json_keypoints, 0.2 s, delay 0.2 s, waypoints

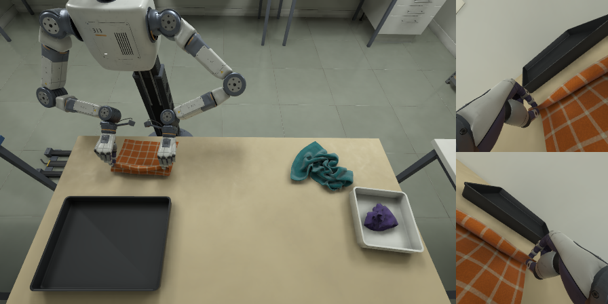R 468 -70 56, 39 -2 -92, 92 -6 39, 0, tips 16 42 122, 16 57 124, 7 45 63, -10 43 56, -22 41 51. L 483 174 56, 38 -2 -92, -92 5 -38, 0, tips 17 -39 123, 18 -54 125, 7 -45 63, -10 -43 56, -22 -42 51. Base. Camera 1000 444 992, -54 1 -84, 0 100 2
{"right": {"points": [421.1, -67.8, 166.3, 458.7, -69.8, 51.9, 477.1, -70.9, 59.8], "thumb": [15.6, 41.9, 122.1], "index": [16.1, 56.8, 124.1], "middle": [6.9, 44.8, 62.8], "ring": [-10.0, 42.7, 55.8], "little": [-21.7, 41.5, 51.2]}, "left": {"points": [437.2, 176.0, 166.7, 474.0, 174.1, 52.1, 492.4, 173.0, 59.7], "thumb": [16.5, -39.0, 123.3], "index": [18.3, -53.7, 124.7], "middle": [6.7, -44.8, 62.5], "ring": [-10.4, -42.5, 56.0], "little": [-21.8, -41.8, 50.7]}, "base": [0.0, 0.0, 0.000]}

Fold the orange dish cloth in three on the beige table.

{"right": {"points": [348.1, -63.4, 126.5, 415.8, -67.8, 27.0, 431.3, -68.7, 39.6], "thumb": [16.7, 51.1, 118.3], "index": [18.0, 45.0, 119.3], "middle": [6.9, 44.8, 62.7], "ring": [-10.6, 42.1, 56.2], "little": [-21.0, 40.5, 51.9]}, "left": {"points": [363.0, 180.3, 126.9, 430.7, 176.8, 27.4, 446.2, 175.8, 39.9], "thumb": [16.4, -52.8, 118.2], "index": [19.4, -39.7, 118.6], "middle": [6.7, -44.8, 62.4], "ring": [-9.6, -42.0, 56.2], "little": [-21.2, -41.4, 51.2]}, "base": [0.0, -0.1, 0.000]}
